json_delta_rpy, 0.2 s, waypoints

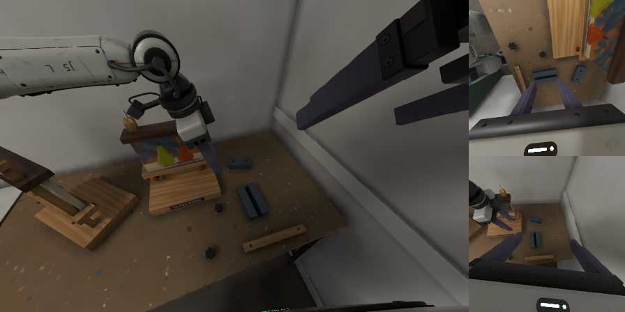R 314 -179 1242, 64 0 -77, 0 -100 0, 128. L 451 23 1036, 6 -25 -97, 97 23 0, 54. Base. Head -5 45. Camera 151 -7 1347, 70 -6 -71, -9 -100 0

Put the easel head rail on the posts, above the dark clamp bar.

{"right": {"position": {"x": 0.0, "y": -0.1, "z": 0.2}}, "left": {"position": {"x": -27.3, "y": -37.7, "z": -43.0}, "rotation": {"roll": -0.3, "pitch": 0.1, "yaw": -0.1}}, "head": {"pan": 0.2, "tilt": 0.0}}
